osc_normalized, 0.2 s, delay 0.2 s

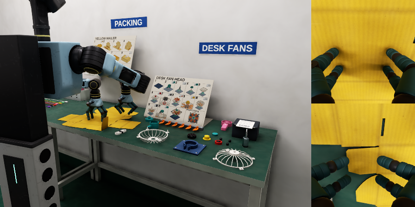R 529 -144 35, 0 2 -100, 0 100 2, 41, tips 19 -28 113, 19 29 113, -19 29 113, -19 -28 113. L 438 18 16, 0 0 -100, 0 100 0, 82, tips 18 48 131, 19 -50 131, -19 -47 131, -19 46 131. Base. Camera -736 -784 455, 92 32 -24, 33 -94 0

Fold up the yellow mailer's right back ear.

[0.006, 0.011, -0.034, 0.126, 0.006, 0.004, 0.27, 0.000, 0.000, 0.000, 0.000, 0.000, 0.000, 0.000, 0.000, 0.000, 0.000, 0.000, 0.000, 0.000, 0.000, 0.000, 0.000, 0.000, 0.000, -0.46, 0.000, 0.000, 0.000, 0.000, 0.000, 0.000, 0.000, 0.000, 0.000, 0.000, 0.000, 0.000, 0.000, 0.000, 0.000]
